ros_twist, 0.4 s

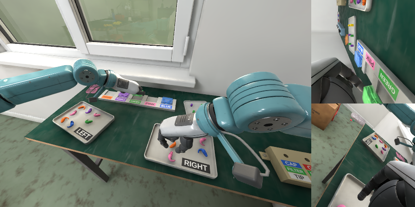R 437 8 55, 0 0 -100, 18 98 0, 10, tips 15 29 124, 15 64 125, 7 43 74. L 672 204 45, 70 0 -72, 0 100 0, 29, tips 14 -16 124, 15 -77 125, 7 -44 65. Base. Camera 283 19 357, 72 17 -67, 23 -97 0

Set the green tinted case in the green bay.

right_twist: {linear: {x: -0.011, y: 0.001, z: -0.072}, angular: {x: 0.00, y: 0.00, z: 0.00}}
right_gripper: {position: 0.003}
right_thumb: {thumb_x: -0.001, thumb_y: 0.013, thumb_z: -0.001}
right_index: {index_x: 0.000, index_y: -0.013, index_z: 0.000}
right_middle: {middle_x: 0.000, middle_y: 0.000, middle_z: 0.000}
left_twist: {linear: {x: -0.012, y: 0.000, z: -0.039}, angular: {x: 0.00, y: 0.00, z: 0.00}}
left_gripper: {position: 0.014}
left_thumb: {thumb_x: 0.000, thumb_y: 0.010, thumb_z: 0.002}
left_index: {index_x: -0.002, index_y: -0.012, index_z: 0.000}
left_middle: {middle_x: 0.000, middle_y: 0.000, middle_z: 0.000}
cmd_vel: {linear: {x: 0.000, y: 0.000}, angular: {z: 0.000}}
